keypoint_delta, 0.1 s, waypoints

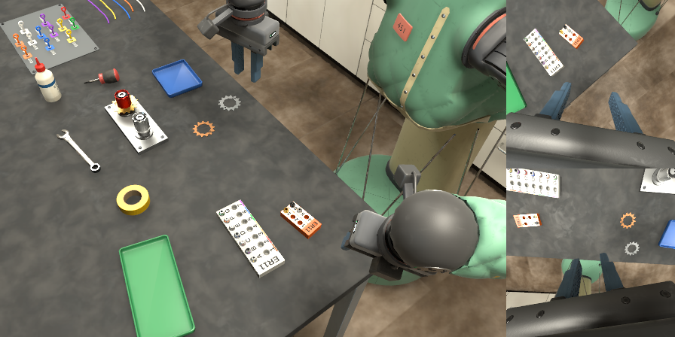R -9 574 713, 0 100 0, -80 0 60, 30. L 177 614 339, -8 92 39, 93 21 -30, 60. Camera 1672, 0 78 63, 100 0 0

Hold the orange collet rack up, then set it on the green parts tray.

R519517480497500511502500485 L497529529474481557467480502
